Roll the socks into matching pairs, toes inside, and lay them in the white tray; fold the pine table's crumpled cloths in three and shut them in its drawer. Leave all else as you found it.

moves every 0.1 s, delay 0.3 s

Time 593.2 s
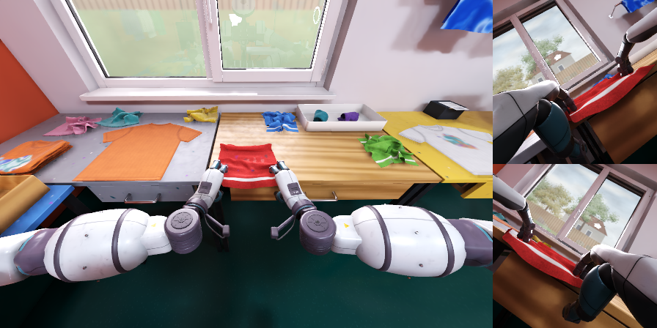C542 R525619356488570570488429569070t521513654i530603655m506603655e645574271 L475618358512571569487570430070t521487653i530397654m506397654e352586272 E500542

R499497502494502500500t500507500i500492500m500492500 L501498501495499501500t500492500i500508500m500508500
R499496502492502500500t500510500i500489500m500489500 L501496502493498501500t500489500i500511500m500511500
R499496502492502499500t500504500i500493500m500493500 L501496502492498501500t500501500i500501500m500501500
R499496502491502499500t500502499i500497499m500498499 L501496502491498501500t500497500i500503500m500502499
R498496502489502499500t500499500i500499500m500499500 L501496503490497501500t500501500i500502500m500503499
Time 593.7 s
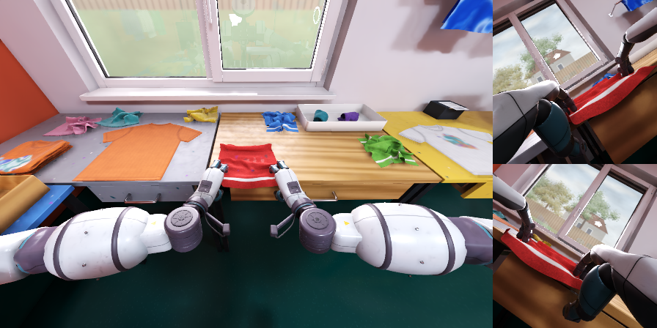C542 R525618357490574567489432573062t522517654i530600655m506600655e644572273 L475617358511574566487567427061t521481653i530400654m506400655e353585274 E500542

R498496502488502498500t500502500i500496500m500499500 L501495504489497501500t500496500i500505500m500505500
R499495503488501498500t500504500m500499500 L502494503488497502500t500496500i500505500m500504500
R499495503488501499500t500505500i500495500 L502495503488497502500t500496500i500505500m500505500
R499495503487501499500i500498500m500498500 L501495503488498501500t500499500i500501500m500501500
